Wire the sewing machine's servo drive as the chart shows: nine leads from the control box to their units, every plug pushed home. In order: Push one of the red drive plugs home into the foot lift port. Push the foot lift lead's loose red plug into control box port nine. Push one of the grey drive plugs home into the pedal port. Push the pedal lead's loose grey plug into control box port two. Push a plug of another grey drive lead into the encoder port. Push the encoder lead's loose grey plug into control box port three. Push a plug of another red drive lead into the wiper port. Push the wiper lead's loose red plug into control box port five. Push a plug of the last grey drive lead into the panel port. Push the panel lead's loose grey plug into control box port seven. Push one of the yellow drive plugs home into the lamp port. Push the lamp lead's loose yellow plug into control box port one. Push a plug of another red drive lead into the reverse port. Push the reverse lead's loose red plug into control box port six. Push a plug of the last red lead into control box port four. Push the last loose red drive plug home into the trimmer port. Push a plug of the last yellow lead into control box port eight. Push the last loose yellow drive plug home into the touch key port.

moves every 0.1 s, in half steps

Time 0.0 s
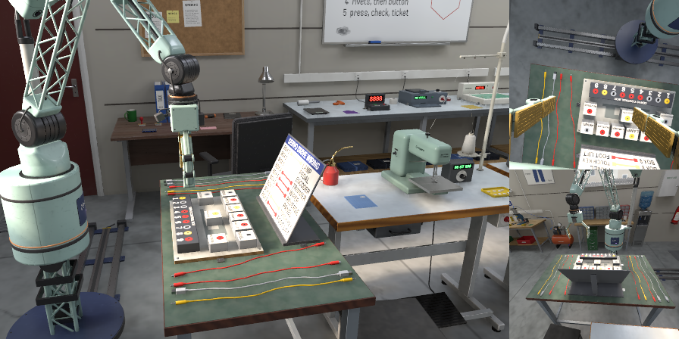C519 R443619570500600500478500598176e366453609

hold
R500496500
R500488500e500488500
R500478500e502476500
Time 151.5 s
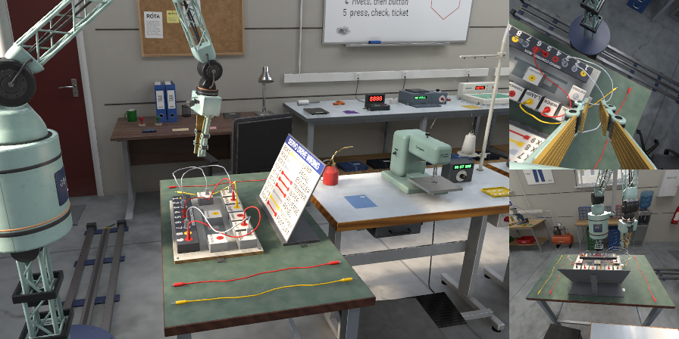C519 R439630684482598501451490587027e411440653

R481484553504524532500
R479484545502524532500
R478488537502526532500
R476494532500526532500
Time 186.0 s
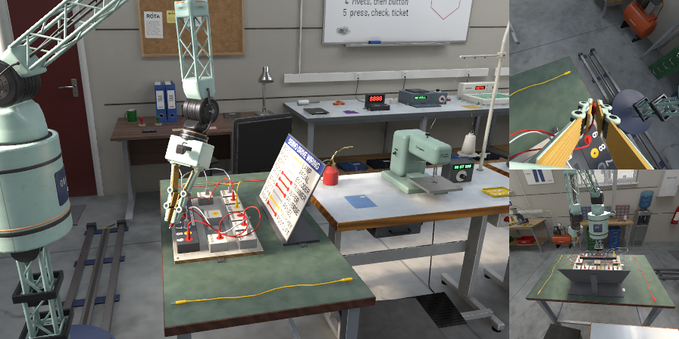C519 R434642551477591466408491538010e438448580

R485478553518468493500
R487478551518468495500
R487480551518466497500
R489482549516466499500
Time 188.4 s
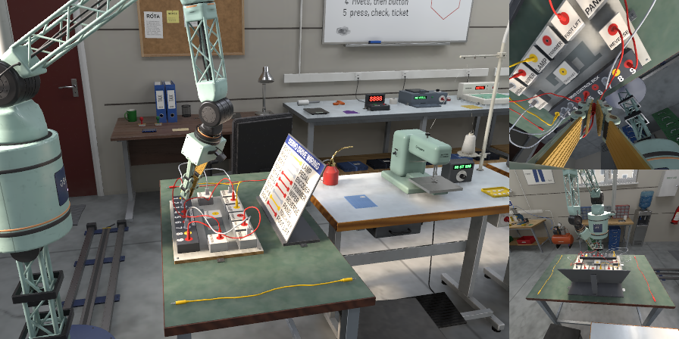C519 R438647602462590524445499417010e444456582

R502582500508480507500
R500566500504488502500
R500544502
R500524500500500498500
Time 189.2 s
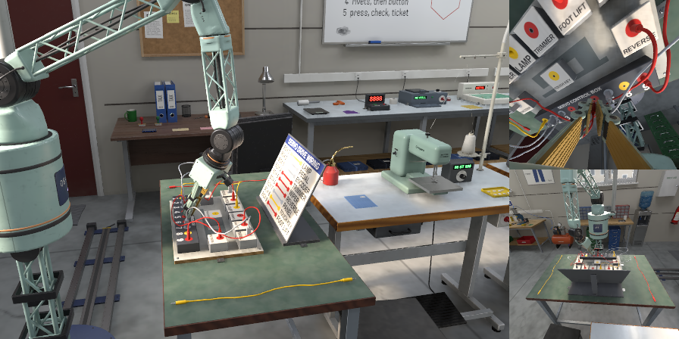C519 R438663602456587524454500411010e454474582

hold
hold
hold
R500506500
R502512500498500502500
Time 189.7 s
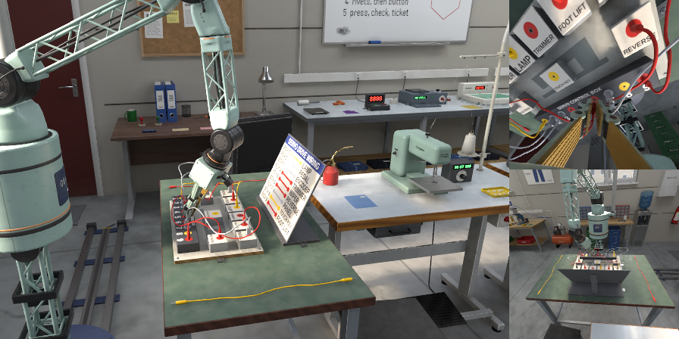C519 R438664602456587523454500411010e454475582

R502514500
R500510500
R498508500
R498508500
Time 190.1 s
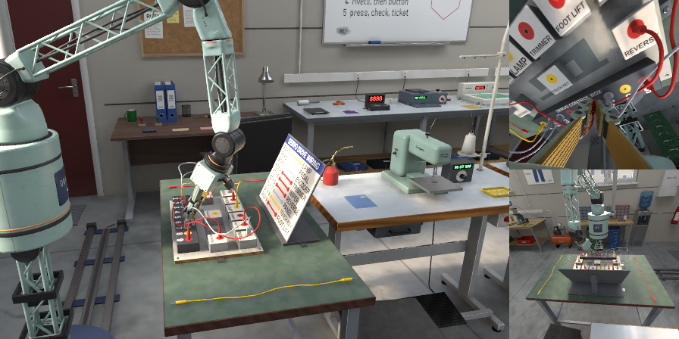C519 R438666602455586523454499411010e455477583

hold
hold
R500510500
R500516500
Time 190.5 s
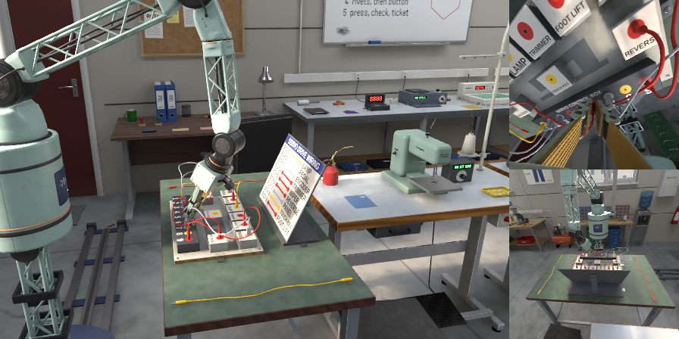C519 R438667602455586523454499411010e456478583

R500520500
R500522500
hold
hold
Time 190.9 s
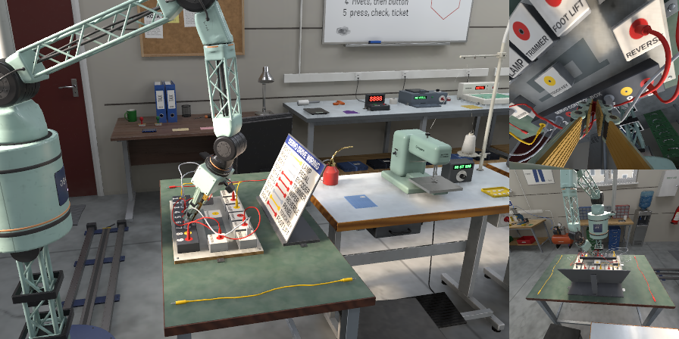C519 R438668602454585524454499411010e457480582

R500504500
R500498500
R500496500
hold
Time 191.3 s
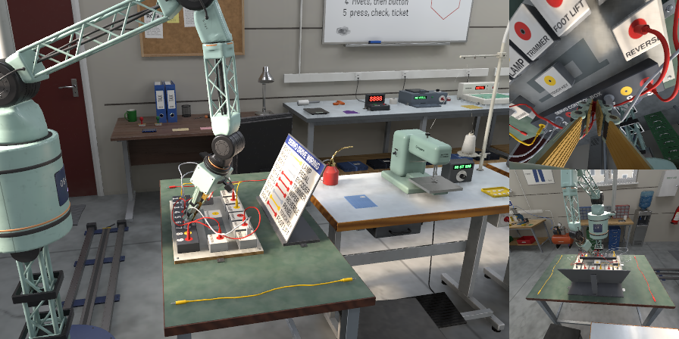C519 R438668602455587523453499411010e456479583

hold
R500496498502500500510
hold
R502496498500500500500
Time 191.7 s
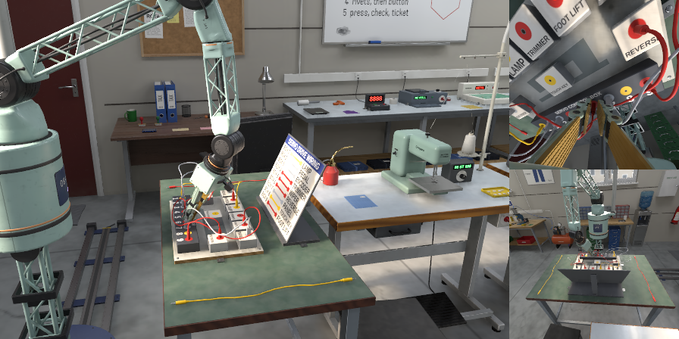C519 R438668602455586523453500411020e456478582

R500500500
R500498500
R504492498
R514472493
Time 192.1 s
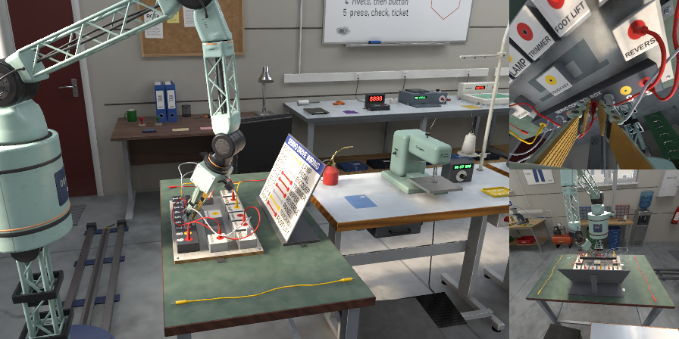C519 R439667602455586523454499411020e456478582

R527446484
R539422480500498498507
R547410477500498494500
R549404481499496488500
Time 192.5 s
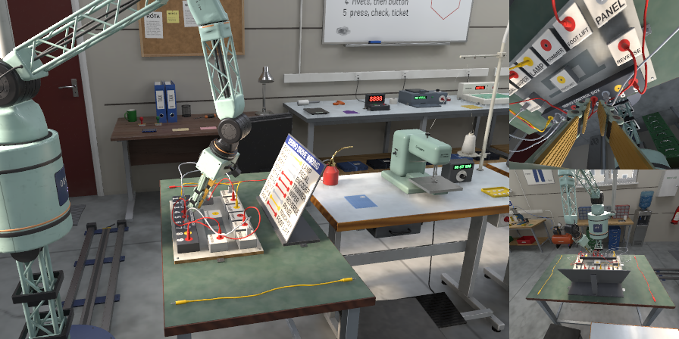C519 R446652598457588523454501411021e449465580

R547402487497492480500
R545416511494488472500
R541438542494486468500
R538462570494486466500
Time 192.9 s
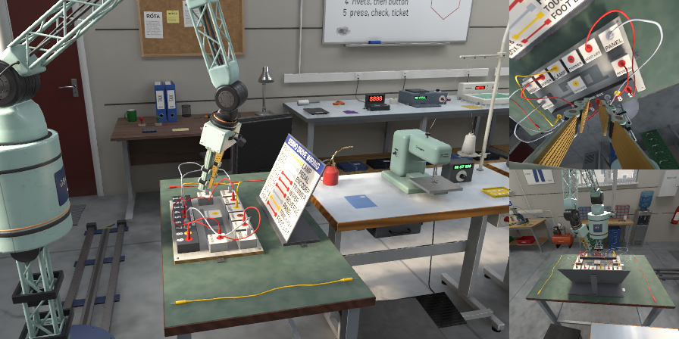C519 R456634600474595518462506408027e435444585

R540478590492486466500
R540490602494486466500
R541496606496488468500
R540500604496488470500
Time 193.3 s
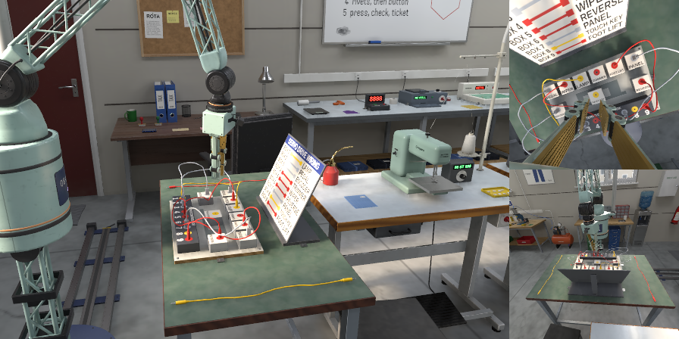C519 R465631621496599511473509404027e427437605

R542500604496488470500
R541504606498488470500
R541506606498488472500
R543506606498488472500
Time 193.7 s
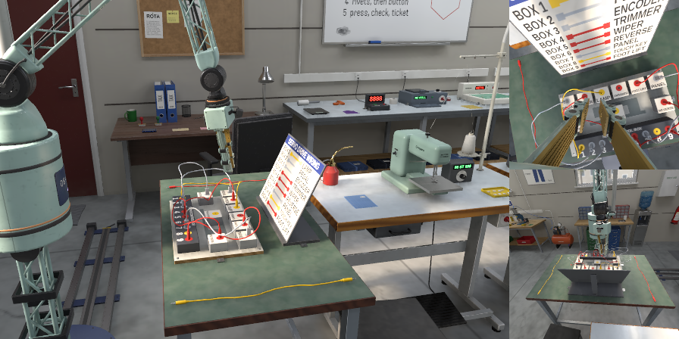C519 R472632640513599508483510402027e423438623

R547504609498488472500
R547504609498488470500
R549506611496490470500
R547514611498488470500
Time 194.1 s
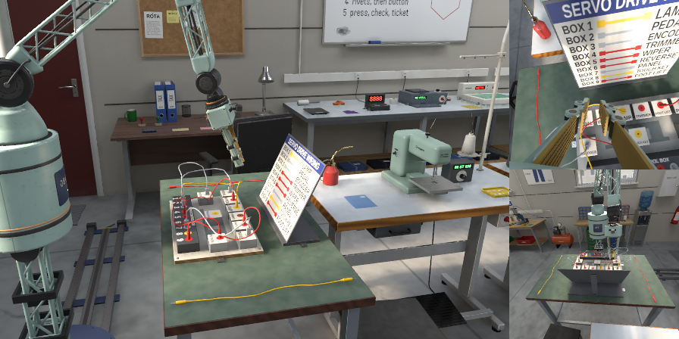C519 R482634665533594508495510401027e420443642

R543522608498488470500
R540526604498490470500
R540530604498490468500
R540536602498490468500
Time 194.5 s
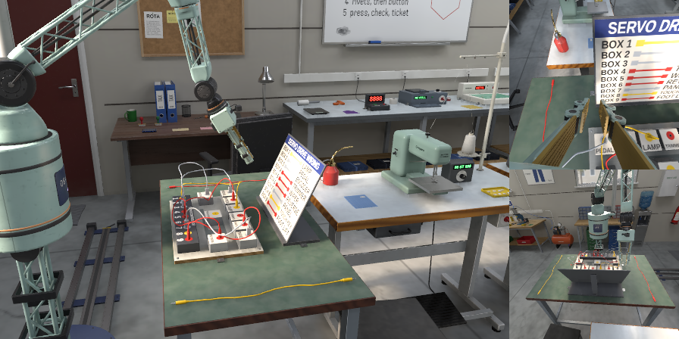C519 R491640688551586509505507400027e419455660

R540540600500490468500
R540542600500490470500
R540546596500492470500
R540550594500492470500
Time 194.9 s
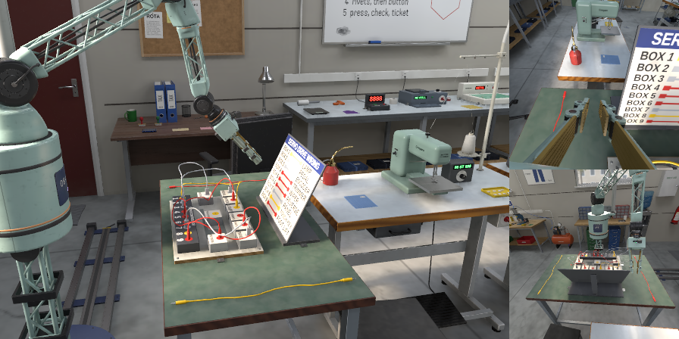C519 R500648709566574511513504401027e418472678

R542554592500492472500
R542556590502494472500
R541558588502494474500
R541562584503492476500
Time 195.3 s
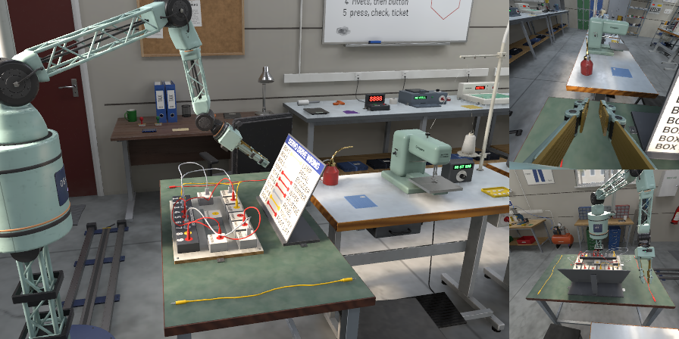C519 R509659729578561514517500401027e418495692

R543566578505492478500
R538564562505492482500
R531558540503494488500
R519542519504494492500
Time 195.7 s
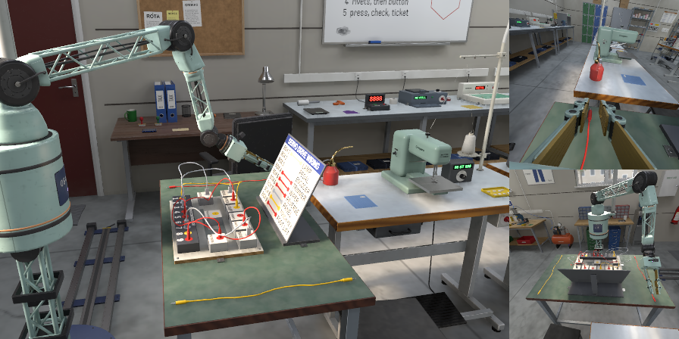C519 R516671742584552517520499402027e418517700

R510528507
R504516500
hold
R500504498
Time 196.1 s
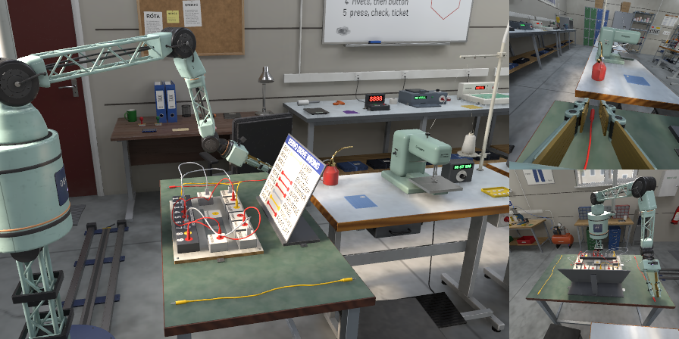C519 R518675744585550519522500402027e419522700

hold
hold
hold
R502510500500500500493
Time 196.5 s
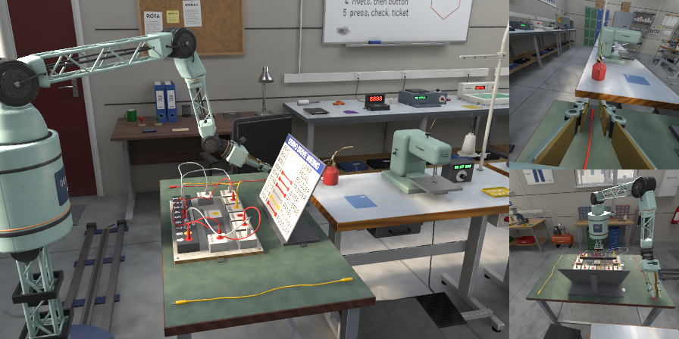C519 R518676744585550519522500403027e419522699

R502522500
R502530502
R500528502500500500500
R500520500
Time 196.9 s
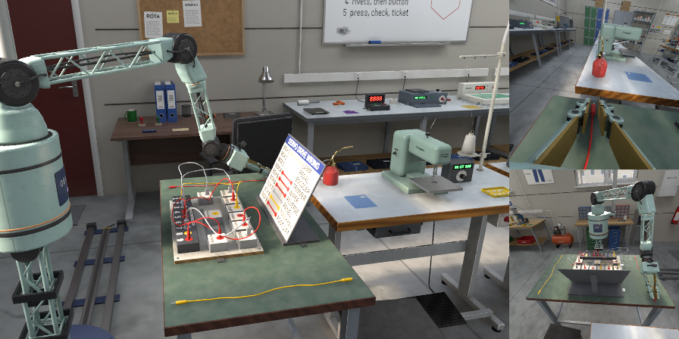C519 R518682744585550519522500402020e420528700

R500512498
R500504500
R500504500500500502490
R500504500500500502490
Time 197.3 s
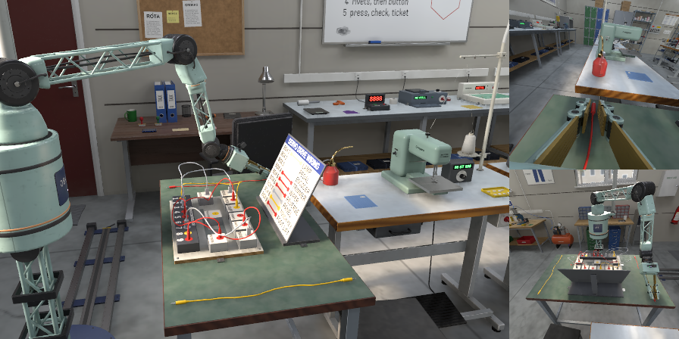C519 R518682744585550519522500402020e420529700

R500504500500500500490
hold
R500504500500500500489
hold
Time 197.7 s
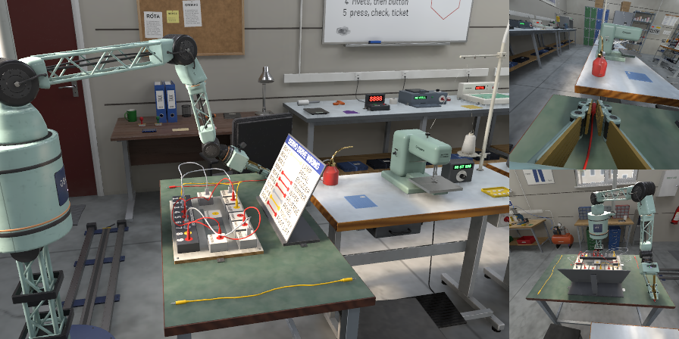C519 R518682744585549519522500402011e420529700

hold
hold
hold
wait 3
R498488498500500502500
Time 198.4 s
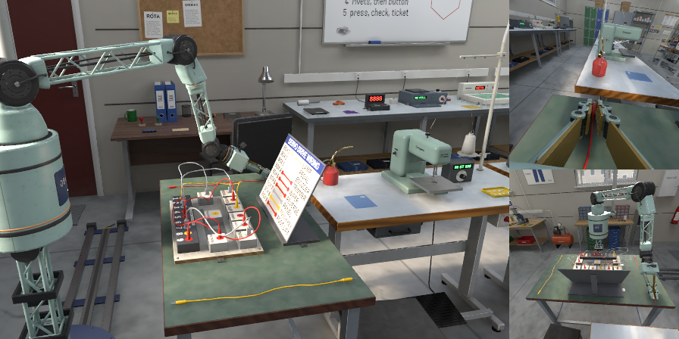C519 R518682744585550519522500402010e420529700

R496468492500500504500
R484440475501502510500
R475422455499504516500
R464418438499506522500
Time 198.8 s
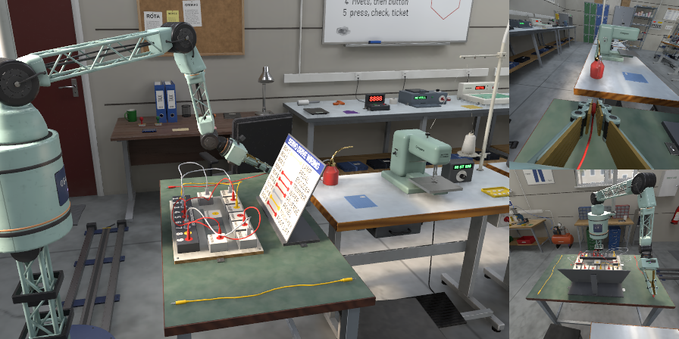C519 R515671739582554519522502402010e420514697

R456424431500508526500
R447432427500508526500
R443436425498508526500
R443440423498508526500
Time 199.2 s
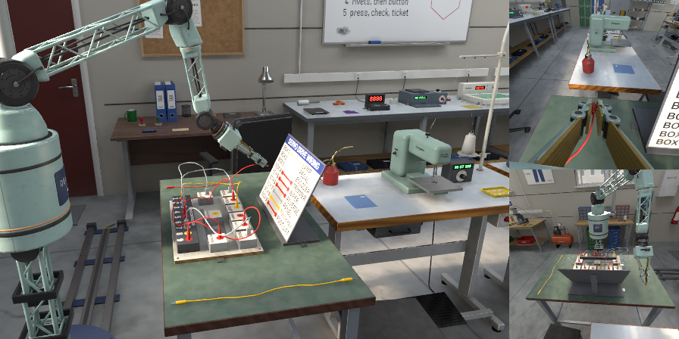C519 R505658726574565517518506402010e418486687

R441444421498508528500
R441446421500508528500
R439448420500508530500
R441450417498506530500
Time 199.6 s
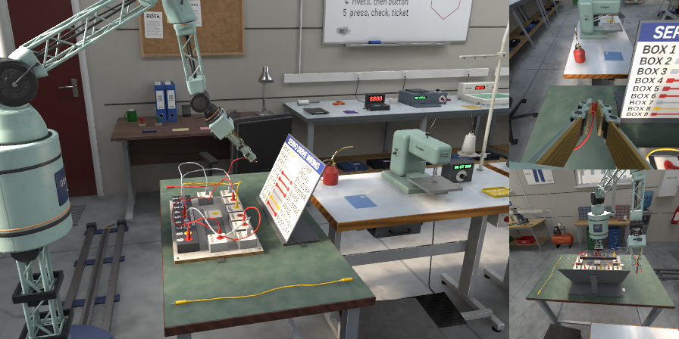C519 R491644707560579514511510401010e416464674

R441452417498506530500
R439456416500506530500
R436462412500506530500
R434468410498506530500
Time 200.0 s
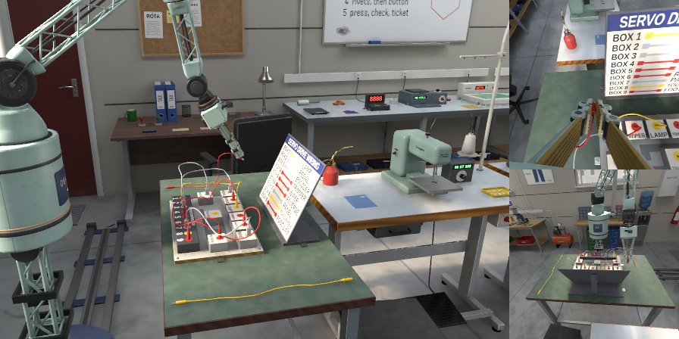C519 R478635689544589513505512401010e413447659

R434474410498506532500
R434480408498506534500
R434486404498506534500
R432490404498506532500
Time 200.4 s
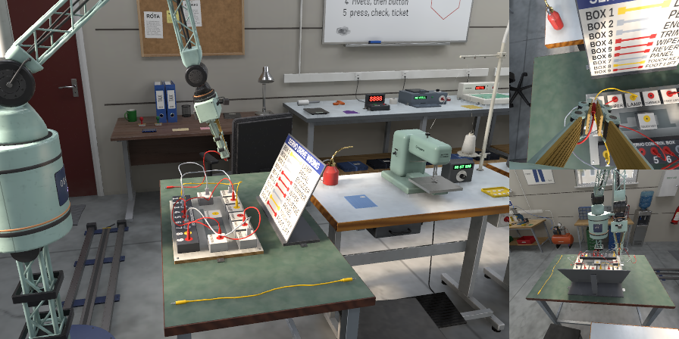C519 R464629670525596511498512401010e412435644

R428498402498506532500
R426504400498506534500
R428506400498508536500
R430508400496508538500
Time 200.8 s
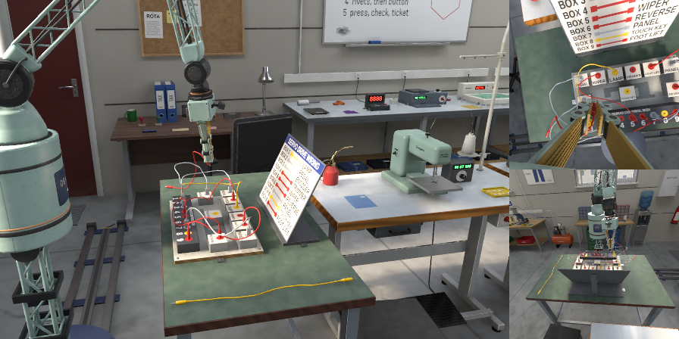C519 R449628650504599510491510401010e415431629

R434510404496506538500
R440518411496506540500
R449530421498508540500
R464554438498508540500
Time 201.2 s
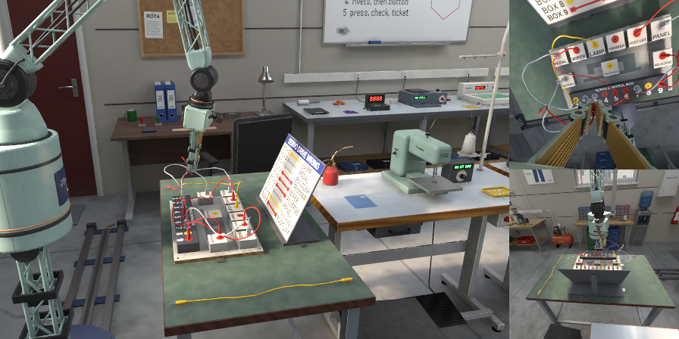C519 R437632631478597510483506402010e424436615

R479578457500506540500
R491596477498504534500
R499602490497504524500
R500590498499502512500
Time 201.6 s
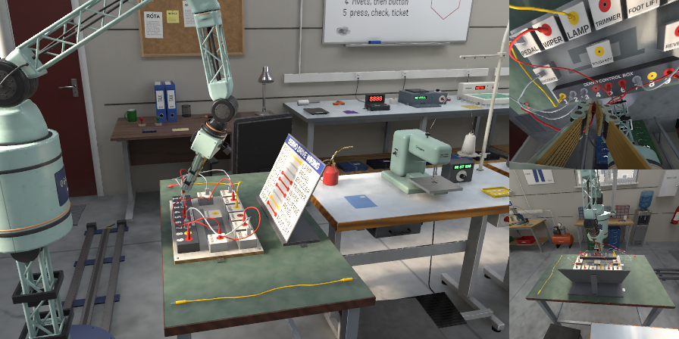C519 R434650625453588511479500402010e444462611

R502574500500502504500
R500548500
R498528500500500498500
R500516500
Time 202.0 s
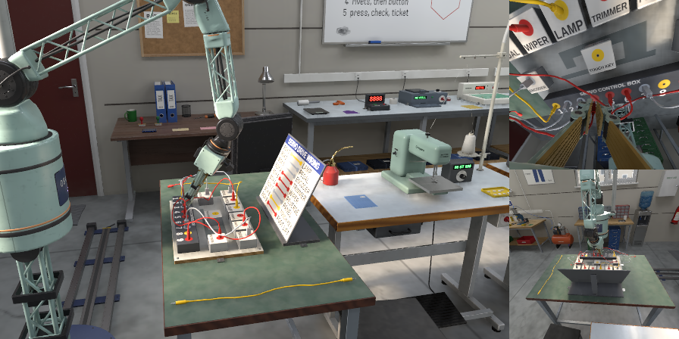C519 R434662625451586511478500402010e451474611

R500510500
R502506500
hold
R500500500
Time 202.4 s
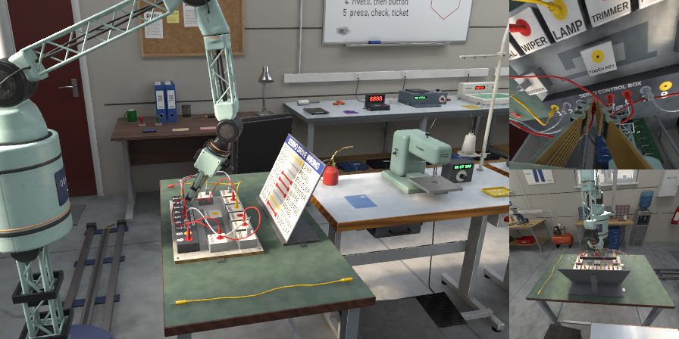C519 R434664625451587511478500402010e452475612

hold
hold
hold
R498506500
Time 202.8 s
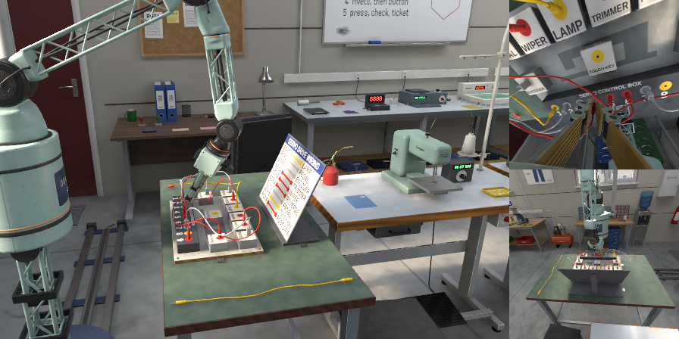C519 R434663625451587511478500402010e451475612

R498510500
R500512500
R500508500
R500508500
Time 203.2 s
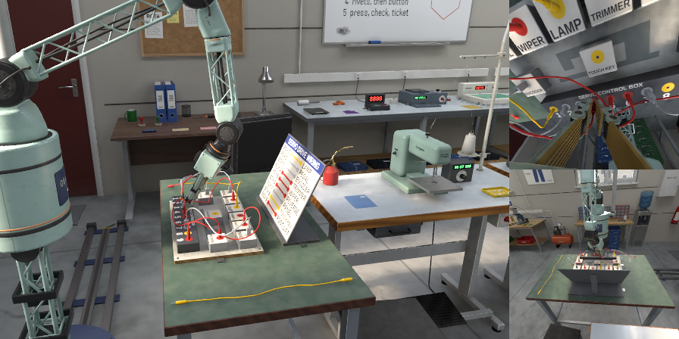C519 R434666625451586511478500402010e452477612

R500508500
hold
R500504500
hold
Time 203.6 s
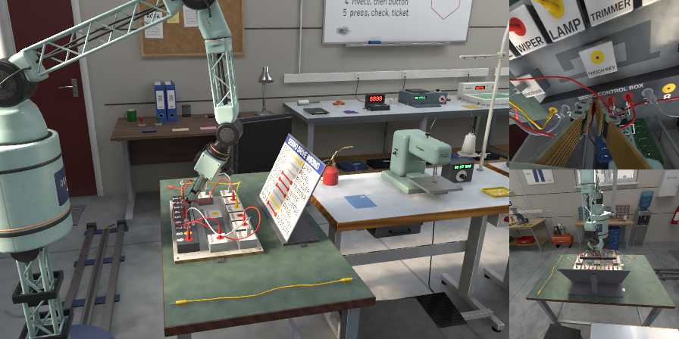C519 R434666625451586511478500402010e453478612

R500504500
hold
R500508500
R500512500
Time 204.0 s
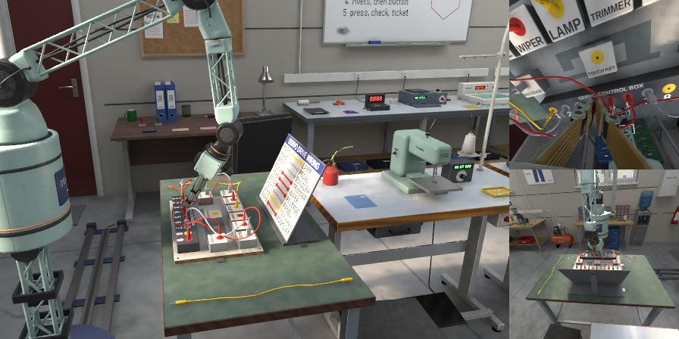C519 R434667625451586511478500402010e453478612

R500516500
R500520500
R500520500
hold
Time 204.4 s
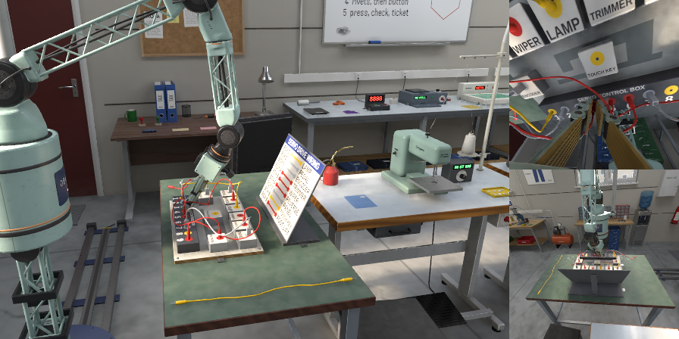C519 R434668625450586511478499402010e454480612

R500508500
R500500500
R500496500
hold
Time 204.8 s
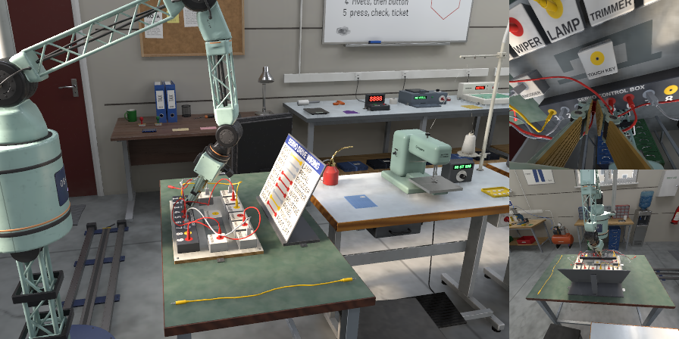C519 R434668625451587511478500402010e453479612

hold
R502496500500500502510
hold
R500496500
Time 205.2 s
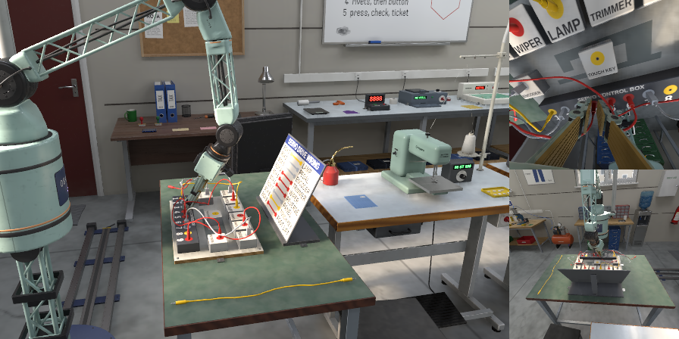C519 R434667625451587510478499402020e453478612

hold
R502498500
R508484498
R514474497
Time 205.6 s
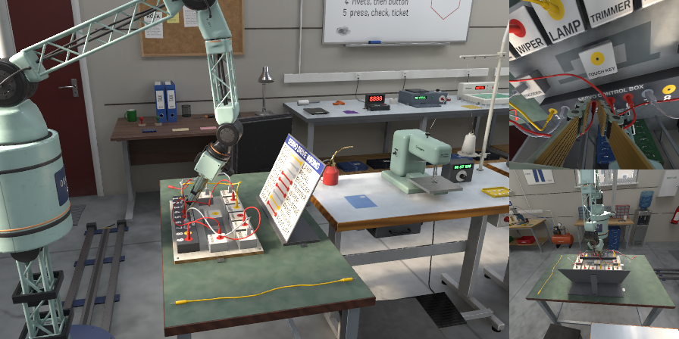C519 R435666625451587511478499402020e453477612

R510480497
hold
R500502500
hold
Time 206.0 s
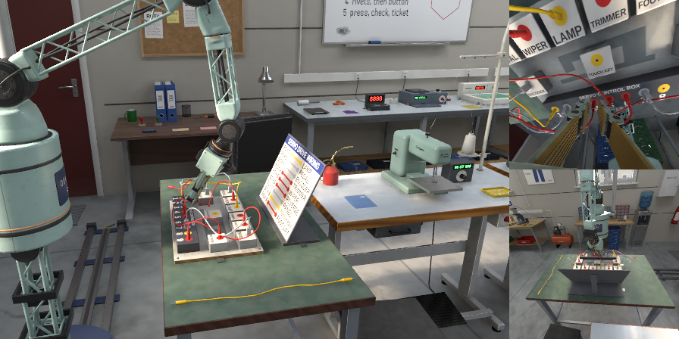C519 R436664625451587511478500402020e452475611

hold
R516472497500502500500
R536434494500504500507
R547410489502512496500
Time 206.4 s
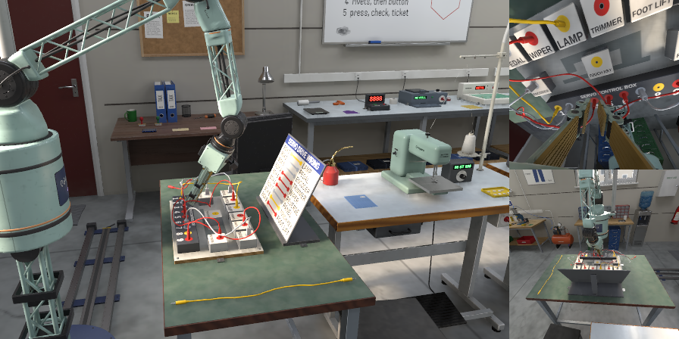C519 R440657624451587511477500403020e450470609

R547410487502524492500
R539424488501532490500
R526438492501536490500
R516454503501538490500
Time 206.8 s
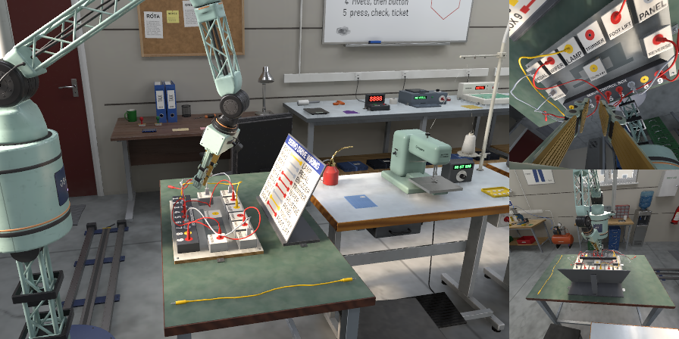C519 R447642622460590520460502408027e441453599

R507464512501536490500
R497474520499536490500
R494482526497538490500
R490486529495538490500
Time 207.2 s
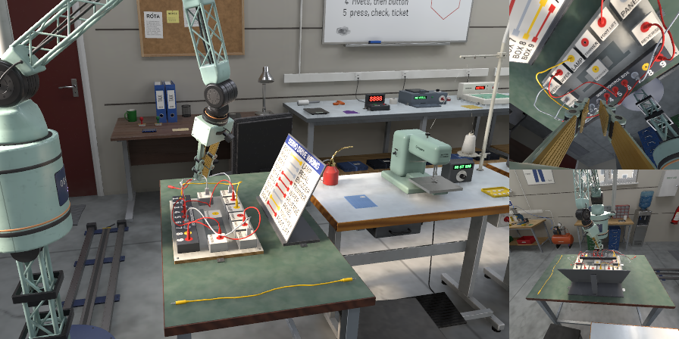C519 R448634626476593529434506425027e434443598

R486490531496536492500
R484492533494536494500
R482494533492536496500
R480496537492536496500
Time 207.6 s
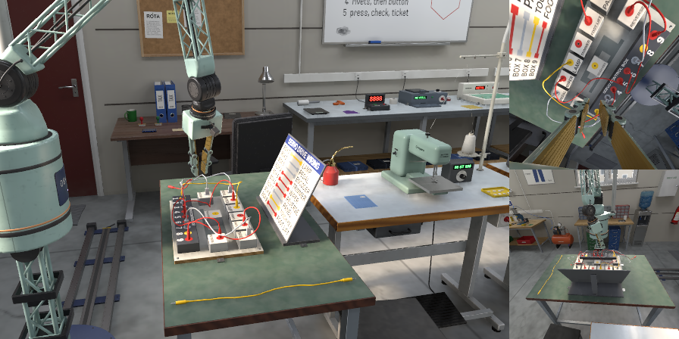C519 R444633633489595529416506446027e428437604

R478496539492536496500
R477494542490536499500
R477494542490536501500
R477496544490536501500
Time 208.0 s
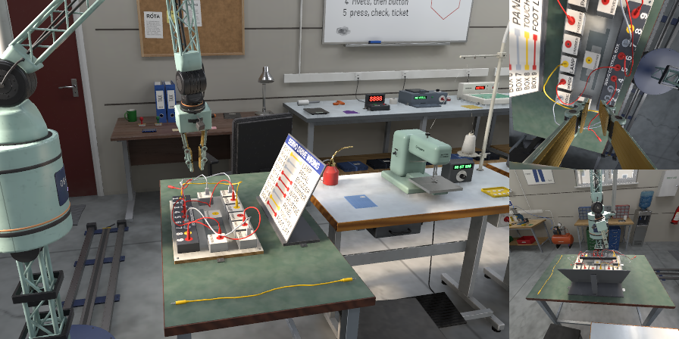C519 R440632642498597523404505471027e421433616

R475496544490538499500
R475496546490536499500
R473496546488536499500
R475498548488536499500
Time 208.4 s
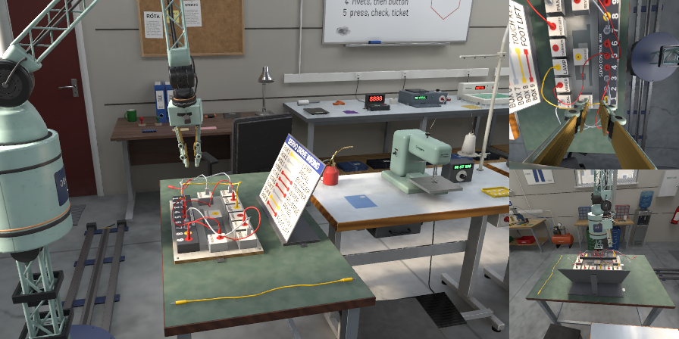C519 R434631651504599515400504498027e413431631

R471500552486534499500
R471500548484532499500
R473500546486530499500
R473500546488530501500
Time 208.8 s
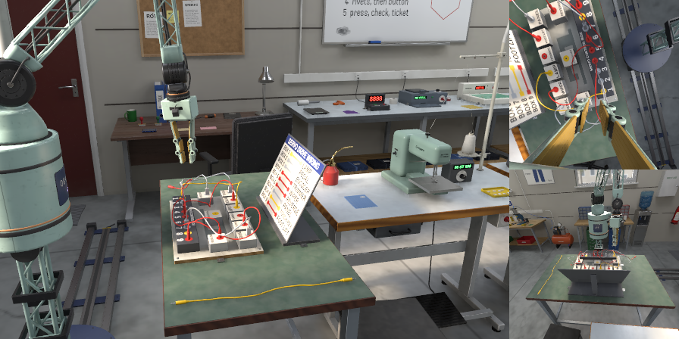C519 R428631662508600503403507523027e404430647

R471502546488532503500
R467504548488534505500
R465506548490538507500
R467508548494538506500
